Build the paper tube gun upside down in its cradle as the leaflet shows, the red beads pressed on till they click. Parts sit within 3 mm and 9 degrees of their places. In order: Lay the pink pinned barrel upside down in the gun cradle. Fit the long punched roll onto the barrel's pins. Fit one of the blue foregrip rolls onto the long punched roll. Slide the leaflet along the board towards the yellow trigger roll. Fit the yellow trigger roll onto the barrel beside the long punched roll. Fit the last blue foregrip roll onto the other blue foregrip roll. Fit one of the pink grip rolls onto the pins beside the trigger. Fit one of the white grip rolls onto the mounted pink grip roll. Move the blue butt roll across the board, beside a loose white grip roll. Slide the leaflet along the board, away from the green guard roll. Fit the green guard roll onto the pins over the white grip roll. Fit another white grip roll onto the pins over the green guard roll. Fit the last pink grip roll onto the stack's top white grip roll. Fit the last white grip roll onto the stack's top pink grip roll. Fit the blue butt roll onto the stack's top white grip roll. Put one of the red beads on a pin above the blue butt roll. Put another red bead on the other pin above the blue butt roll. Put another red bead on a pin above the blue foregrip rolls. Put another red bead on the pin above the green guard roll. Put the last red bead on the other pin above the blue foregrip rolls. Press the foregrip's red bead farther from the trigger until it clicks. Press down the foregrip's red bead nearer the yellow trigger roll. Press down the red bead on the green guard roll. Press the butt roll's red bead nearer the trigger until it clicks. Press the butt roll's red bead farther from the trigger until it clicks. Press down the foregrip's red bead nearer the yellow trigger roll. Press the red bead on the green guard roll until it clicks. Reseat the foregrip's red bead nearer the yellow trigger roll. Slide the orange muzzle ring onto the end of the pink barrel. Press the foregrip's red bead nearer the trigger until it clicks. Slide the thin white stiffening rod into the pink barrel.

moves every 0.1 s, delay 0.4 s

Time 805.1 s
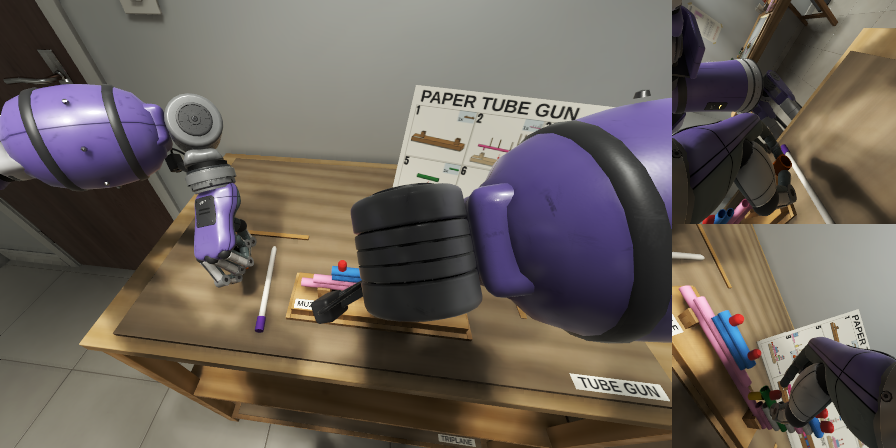C546 R530575302550587503494500600015t515526624i516567626m506544574r490540566e580513265 L463590312538592504511492599007t517469606i518439608m507455563r490457556e392533294 E528546

hold
hold
Rt500503500i499499500
Rt500505500i500497500
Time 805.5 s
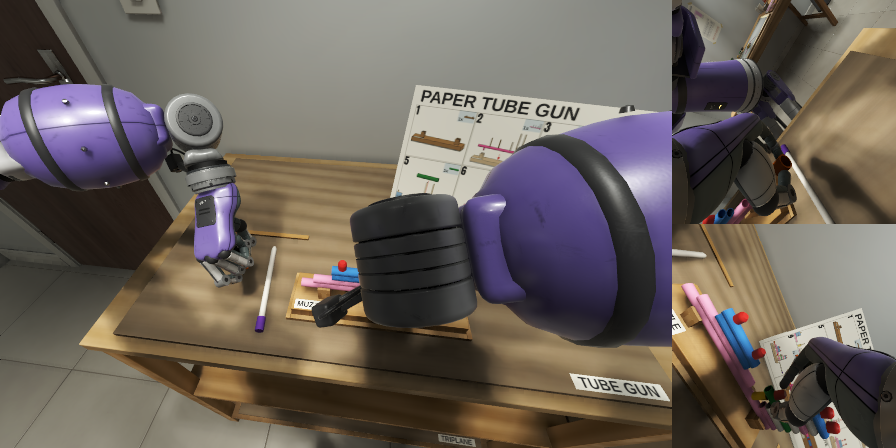C546 R530577302550587503494500600012t515527624i516565625m506544574r490540566e580514266 L463590312538592504511492599007t517469606i518439608m507455563r490457556e392533294 E528546

hold
Rt500504500i500497500
Rt500504500i500497500
Ri500497500
Rt500504500i500497500
Rt500504500i500496500
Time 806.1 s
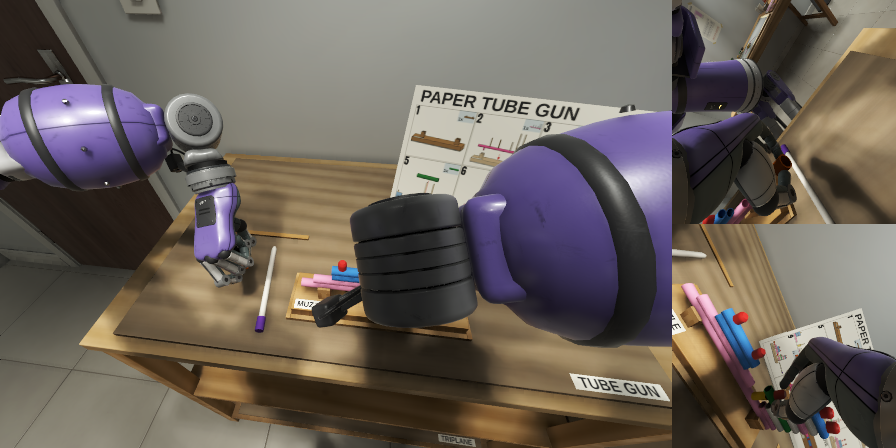C546 R530577302550587503494500600008t515531624i516564625m506544574r490540566e580514266 L463590312538592504511492599007t517469606i518439608m507455563r490457556e392533294 E528546

Rt500501500i500499500
Rt500506498i501494498m500500498r500500498
Rt501511496i502490496m500500497r500500497
Rt501512496i502489496m500500497r500500497
